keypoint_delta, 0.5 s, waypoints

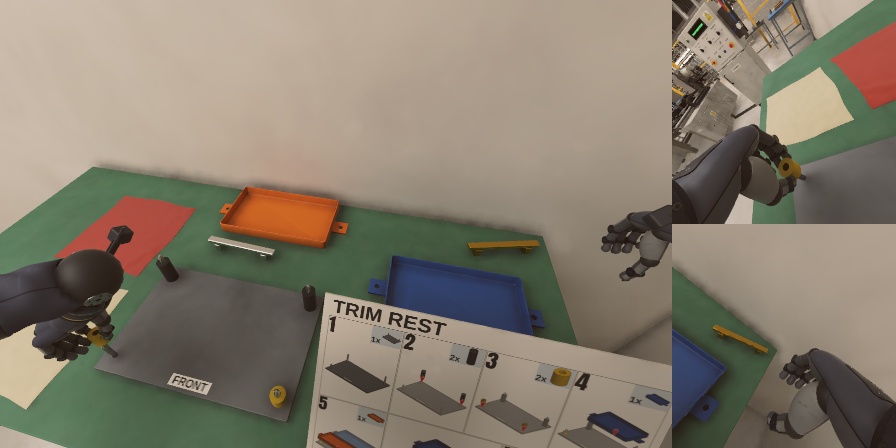R 508 437 347, 0 100 0, 19 0 98, 48, tips 15 15 125, 21 79 125, 4 78 126, -12 79 122, -28 81 110. L -428 531 251, 0 100 1, 100 0 3, 18, tips 15 -31 124, 21 -66 126, 4 -63 125, -12 -58 122, -28 -60 110. Base. Head 3 45. Camera 617, 0 71 71, 100 0 0

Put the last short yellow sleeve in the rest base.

R500500500t500500500i500500501m500500500r500500500l500500500 L498503498485500497514500498t502481494i499515495m500504498l500500500 B500500500
